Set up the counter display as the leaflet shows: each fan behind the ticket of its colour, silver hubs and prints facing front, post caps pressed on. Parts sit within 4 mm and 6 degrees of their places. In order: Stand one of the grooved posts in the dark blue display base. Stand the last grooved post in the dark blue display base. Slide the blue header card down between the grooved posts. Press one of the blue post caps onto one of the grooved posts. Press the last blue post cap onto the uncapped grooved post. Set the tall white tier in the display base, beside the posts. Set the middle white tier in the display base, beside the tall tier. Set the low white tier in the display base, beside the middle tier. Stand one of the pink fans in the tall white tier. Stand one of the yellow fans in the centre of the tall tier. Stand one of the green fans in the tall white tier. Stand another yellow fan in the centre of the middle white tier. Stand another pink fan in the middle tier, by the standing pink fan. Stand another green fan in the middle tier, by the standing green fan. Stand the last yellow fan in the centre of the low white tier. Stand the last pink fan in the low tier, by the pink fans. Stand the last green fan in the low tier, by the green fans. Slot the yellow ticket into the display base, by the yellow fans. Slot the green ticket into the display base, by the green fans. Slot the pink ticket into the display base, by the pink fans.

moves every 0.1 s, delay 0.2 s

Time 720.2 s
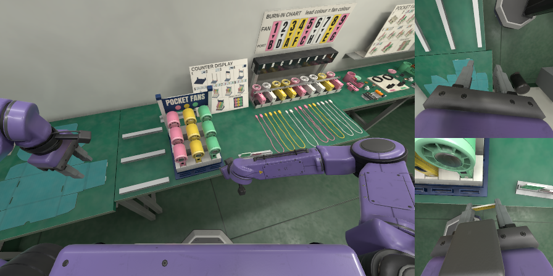C554 R515674332485585550590491542049e598589298 L405613301500600500500500400046e366581231 E500554

R441499505514511512500e449526511
R456504504512509510500e460524504
R475508502508506506500e475519500
R490509501
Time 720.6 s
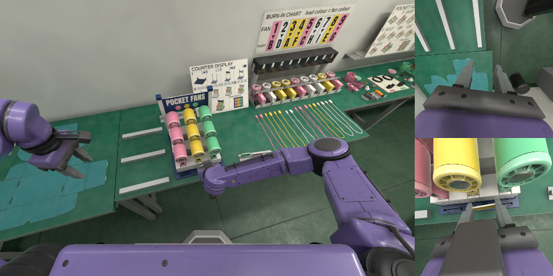C554 R493674334482574565596498529049e580598303 L405613301500600500500500400046e366581231 E500554

R499507501
hold
hold
hold
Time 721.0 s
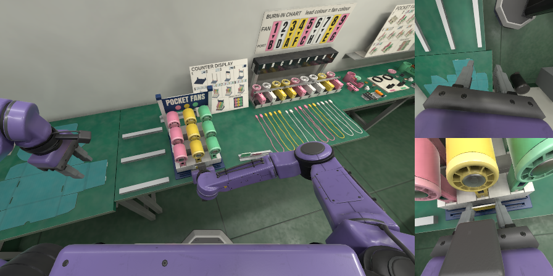C554 R490676334482571568597500526049e576601303 L405613301500600500500500400046e366581231 E500554

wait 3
R500504499
R500508497
R500510497
R500508498
